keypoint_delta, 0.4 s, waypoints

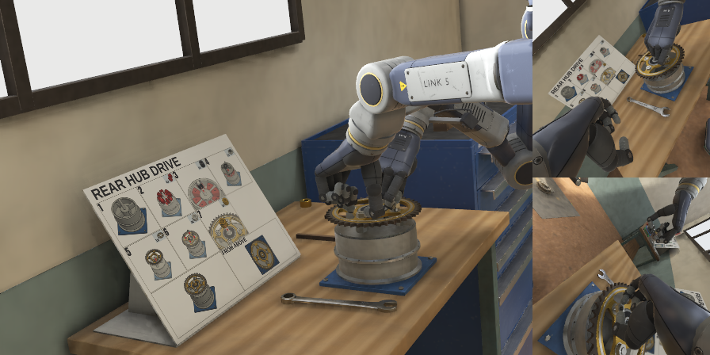R 181 408 1307, -25 96 12, -44 -1 -90, 5, tips 16 32 106, 18 60 108, 7 45 63, -10 43 56, -22 42 51. L 97 342 1062, 0 100 0, 54 0 -84, 15, tips 18 -26 106, 17 -68 108, 6 -43 74, -10 -40 66, -21 -39 60. Base. Camera 544, -3 24 97, 99 12 0

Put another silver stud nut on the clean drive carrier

R492502490522501513513501533t501504498i501492496m500500500r500500500l501499501 L500500500502500496497500504t501500500i500500500m500500500r500500500l500500500 B500500500
